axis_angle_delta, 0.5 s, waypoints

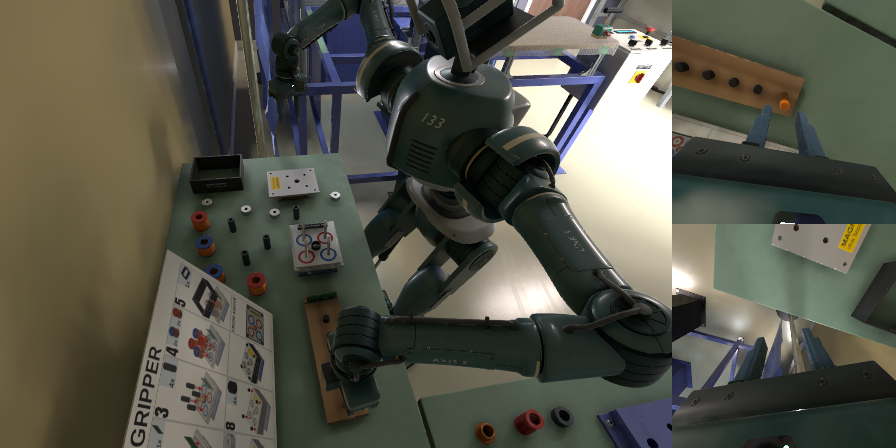R 258 -431 156, 0 0 -100, 95 30 0, 50. L 432 369 99, 0 0 -100, 12 99 0, 34. Base. Camera 554 527 728, -31 -61 -73, -91 41 4

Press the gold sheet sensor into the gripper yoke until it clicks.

right position: 0.0 0.0 0.0
left position: -0.1 0.0 -2.3; gripper: 2.8
base: 0.0 0.0 0.0
